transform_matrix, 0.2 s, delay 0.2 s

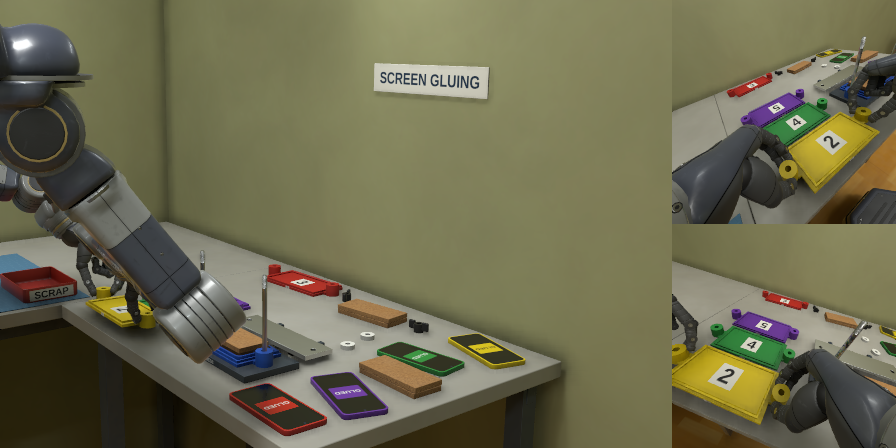R 354 100 41, 1 41 -91, 100 0 0, 20, tips 16 29 124, 24 64 125, 6 64 125, -10 41 58, -22 41 53. L 355 298 40, -12 -42 -90, -96 26 0, 20, tips 15 -29 124, 24 -64 125, 6 -63 125, -10 -40 59, -22 -40 53. Base. Camera -246 -1198 500, 60 77 -20, 79 -61 2
right matrix: 0.001 1.000 0.005 0.354 0.913 -0.003 0.407 0.100 0.407 0.004 -0.913 0.041; gripper: 0.020; thumb: 0.016 0.029 0.124; index: 0.024 0.064 0.125; middle: 0.006 0.064 0.125; ring: -0.010 0.041 0.058; little: -0.022 0.041 0.053
left matrix: -0.236 -0.965 -0.118 0.355 -0.868 0.264 -0.421 0.298 0.437 0.003 -0.899 0.040; gripper: 0.020; thumb: 0.015 -0.029 0.124; index: 0.024 -0.064 0.125; middle: 0.006 -0.063 0.125; ring: -0.010 -0.040 0.059; little: -0.022 -0.040 0.053
base: 0.000 0.000 0.000

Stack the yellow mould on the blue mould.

right matrix: 0.000 1.000 0.005 0.350 0.913 -0.002 0.407 0.055 0.407 0.005 -0.913 0.075; gripper: 0.005; thumb: 0.017 0.044 0.119; index: 0.023 0.055 0.123; middle: 0.006 0.057 0.122; ring: -0.010 0.042 0.056; little: -0.022 0.042 0.050
left matrix: -0.236 -0.965 -0.118 0.351 -0.868 0.264 -0.421 0.254 0.438 0.003 -0.899 0.075; gripper: 0.005; thumb: 0.017 -0.045 0.120; index: 0.022 -0.057 0.123; middle: 0.006 -0.055 0.122; ring: -0.010 -0.041 0.057; little: -0.021 -0.041 0.051
